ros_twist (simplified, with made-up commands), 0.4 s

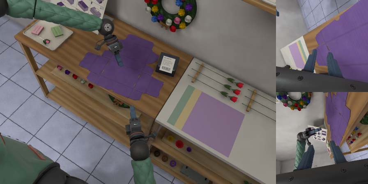R 560 -190 967, 79 60 -16, -7 -16 -98, 42. L 791 13 948, -28 -60 -75, 54 55 -64, 27. Base. Camera 83 -366 1987, 49 17 -85, 47 -88 10

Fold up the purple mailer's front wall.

right_twist: {linear: {x: 0.058, y: 0.266, z: -0.102}, angular: {x: 0.23, y: -0.09, z: 0.07}}
right_gripper: {position: 0.033}
left_twist: {linear: {x: 0.018, y: 0.010, z: -0.103}, angular: {x: -0.06, y: 0.50, z: 0.54}}
left_gripper: {position: 0.024}
cmd_vel: {linear: {x: 0.000, y: 0.000}, angular: {z: 0.000}}
